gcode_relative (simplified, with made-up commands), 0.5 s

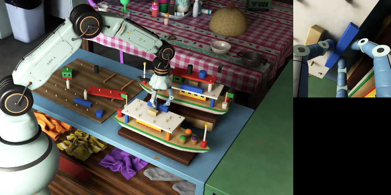R 445 -345 148, -11 -3 -99, 99 0 -11, 32, tips 0 -25 146, 21 12 147, -21 12 146. Base. Camera -726 -1010 1124, 70 43 -57, 54 -84 3

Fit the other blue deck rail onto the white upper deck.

G91 G1 X-0.5 Y5.4 Z20.2 A0.0 B0.0 C0.0 S34.3
